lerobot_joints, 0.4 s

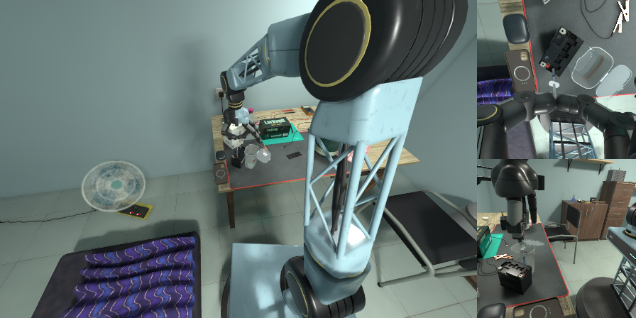R joints -17 18 8 102 -6 60 112, 627 231 972, 0 -4 -100, 8 -100 4, 0, tips 0 -13 157, 30 108 169, 0 9 160, -30 108 169. Torso joints 346. Base. Head 2 48. Camera 19 206 1496, 67 2 -74, 3 -100 0
{"j1.pos": -17.0, "j2.pos": 18.4, "j3.pos": 7.7, "j4.pos": 102.4, "j5.pos": -5.6, "j6.pos": 60.3, "j7.pos": 112.5, "grip.pos": 0, "thumb_x.pos": 0.0, "thumb_y.pos": -13.1, "thumb_z.pos": 157.2, "index_x.pos": 30.3, "index_y.pos": 108.0, "index_z.pos": 169.2, "middle_x.pos": 0.0, "middle_y.pos": 8.5, "middle_z.pos": 160.0, "ring_x.pos": -30.3, "ring_y.pos": 108.0, "ring_z.pos": 169.4, "t1.pos": 346.5, "forward.pos": 0.0, "left.pos": 0.0, "turn_left.pos": 0.0, "pan.pos": 1.9, "tilt.pos": 48.1}

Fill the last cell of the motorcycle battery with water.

{"j1.pos": -17.1, "j2.pos": 19.1, "j3.pos": 7.5, "j4.pos": 103.3, "j5.pos": -5.7, "j6.pos": 58.7, "j7.pos": 112.6, "grip.pos": 0, "thumb_x.pos": 0.0, "thumb_y.pos": -10.1, "thumb_z.pos": 155.0, "index_x.pos": 30.3, "index_y.pos": 108.6, "index_z.pos": 169.1, "middle_x.pos": 0.0, "middle_y.pos": 5.2, "middle_z.pos": 158.6, "ring_x.pos": -30.3, "ring_y.pos": 107.7, "ring_z.pos": 169.5, "t1.pos": 346.5, "forward.pos": -0.1, "left.pos": 0.0, "turn_left.pos": 0.0, "pan.pos": 2.0, "tilt.pos": 48.1}
